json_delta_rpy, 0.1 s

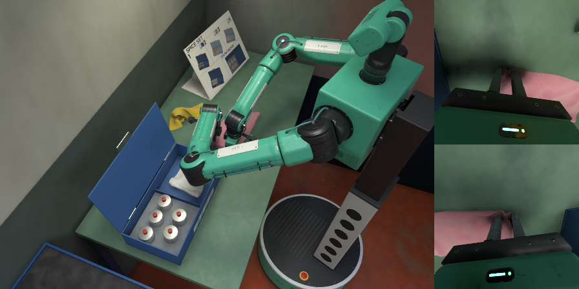R 457 167 863, 4 -3 -100, -33 94 -4, 22. L 561 196 863, 0 -5 -100, 34 -94 4, 21. Base. Camera -140 946 2135, 41 -46 -78, -75 -66 -1

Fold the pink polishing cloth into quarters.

{"right": {"grip": 0.19}, "left": {"position": {"x": 0.2, "y": -0.3, "z": 0.0}, "rotation": {"roll": -0.3, "pitch": 0.1, "yaw": 0.0}}}
